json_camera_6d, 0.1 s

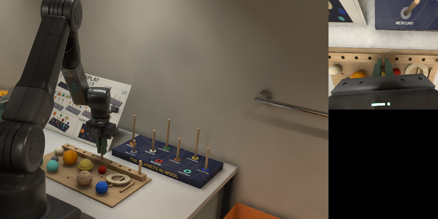R -243 160 1486, -3 91 41, 90 21 -39, 9. Base. Camera 731, 7 -94 -34
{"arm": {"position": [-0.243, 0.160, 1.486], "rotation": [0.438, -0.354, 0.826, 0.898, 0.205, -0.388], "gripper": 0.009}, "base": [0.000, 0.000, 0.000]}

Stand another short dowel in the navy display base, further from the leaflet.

{"arm": {"position": [-0.241, 0.135, 1.477], "rotation": [0.438, -0.356, 0.825, 0.898, 0.206, -0.388], "gripper": 0.000}, "base": [0.000, 0.000, 0.000]}
